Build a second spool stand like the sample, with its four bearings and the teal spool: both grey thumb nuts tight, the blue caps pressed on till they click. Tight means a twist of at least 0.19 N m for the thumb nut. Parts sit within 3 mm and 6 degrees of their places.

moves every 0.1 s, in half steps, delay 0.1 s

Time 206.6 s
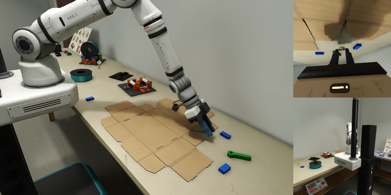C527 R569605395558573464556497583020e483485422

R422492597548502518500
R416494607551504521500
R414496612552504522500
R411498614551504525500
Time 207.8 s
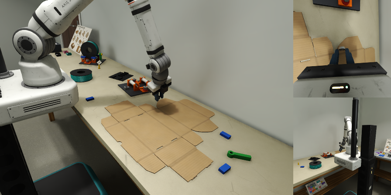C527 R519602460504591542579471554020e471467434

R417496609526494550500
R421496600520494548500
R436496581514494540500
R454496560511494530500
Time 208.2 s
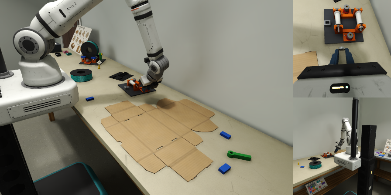C527 R502601482474578556584490553020e474472443

R475498531507496517500
R492500511
hold
hold
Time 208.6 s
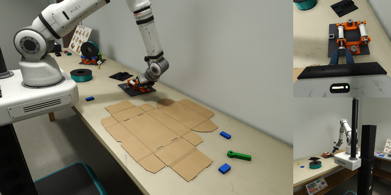C527 R496600489461571559584500555020e476476447

R500500500
hold
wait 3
R496516505
R493530508500498500500
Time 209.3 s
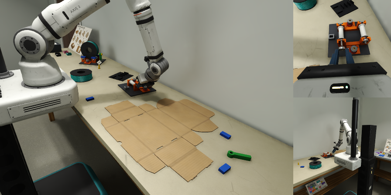C527 R496600490462571559584500555020e476476447

R492528511
R493518513
R492506511502500499500
R492502511
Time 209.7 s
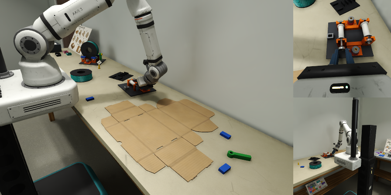C527 R494605492461571559583500556020e478479449

R494500510
R493500508
hold
R497498504
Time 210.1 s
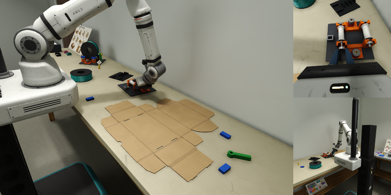C527 R493605494461571559583499555020e478479451

R498500501
hold
hold
hold
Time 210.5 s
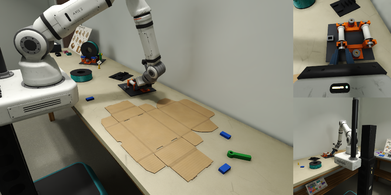C527 R492605494461570559583499556020e478479451

R500498500498502501500
R500496500498506501500
R500496500500508500500
R501496502
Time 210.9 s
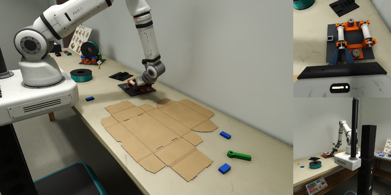C527 R492605494463571560585500553020e477478451

R499498503500504500500
R497498504
R497500504
R497500504
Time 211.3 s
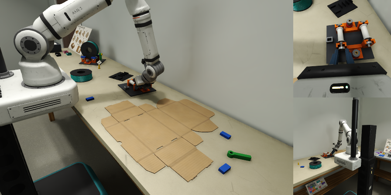C527 R492605495464571561586500551020e477478451

R497500504
R497498504
R497498504
R500500500
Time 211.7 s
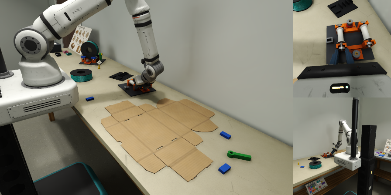C527 R492605495464571561586500551020e477478451

hold
hold
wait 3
R498498501
R496498502
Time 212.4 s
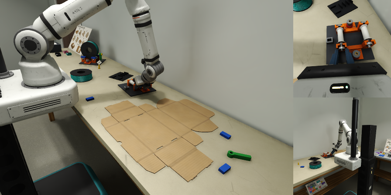C527 R492605495464571561586500551020e477478451

hold
R494500501
hold
R494500501
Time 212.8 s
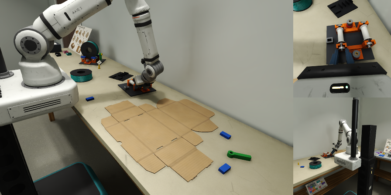C527 R492605495464571561586500551020e476478451

R493500504501496502500
R493502504501494502500
R496502505501492502500
R497502506500492500500
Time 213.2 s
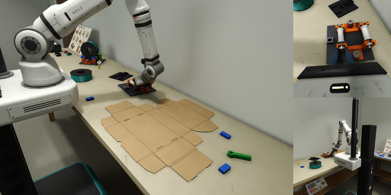C527 R492605495463571560585500553020e477478451

hold
hold
R497502504500500500510
R498502501
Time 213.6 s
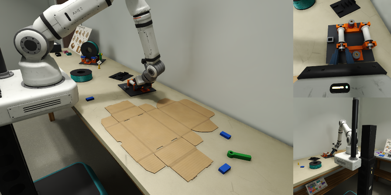C527 R492605495461571559583500555020e477479452

R503502494
R509502486
hold
R504500495
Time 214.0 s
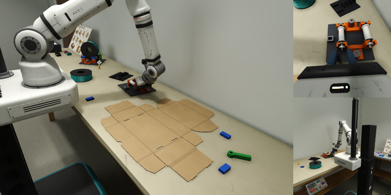C527 R493605494461571559583500555030e477479451

R500500500
R500500500500500500482
hold
hold
